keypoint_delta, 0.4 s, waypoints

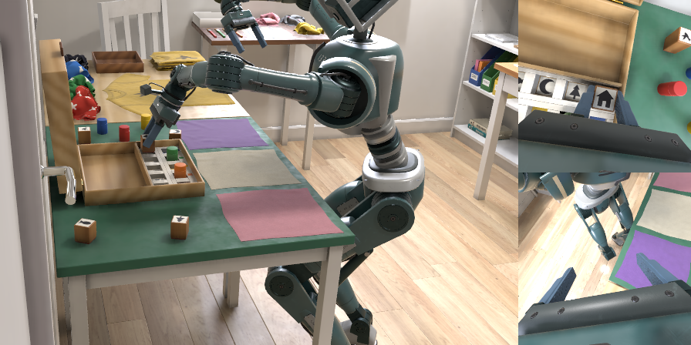R 8 516 2166, 52 74 -41, -61 -1 -79, 110. L -277 708 1766, -48 86 -15, -30 0 95, 36. Base. Camera 1525, 2 41 91, 100 -6 0

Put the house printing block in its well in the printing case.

L499512500502500495500500504 B500500500
